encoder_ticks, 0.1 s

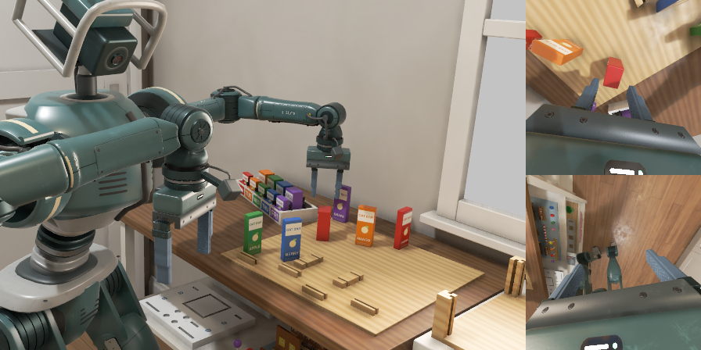R joints 111 54 -91 121 -71 98 -112, 364 -202 243, 0 0 -100, 0 -100 0, 110. L joints 85 91 -83 96 -90 92 -68, 365 536 136, 0 0 -100, -95 -30 0, 50. Torso joints 398. Base. Camera 798 -959 647, -36 88 -29, 92 39 4
3316,2665,1014,3421,1243,3159,769,110,3014,3085,1103,3138,1025,3093,1276,50,398,0,0,2048

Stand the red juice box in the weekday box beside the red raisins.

3316,2665,1014,3421,1244,3159,770,110,3013,3079,1104,3136,1025,3093,1278,50,398,0,0,2048
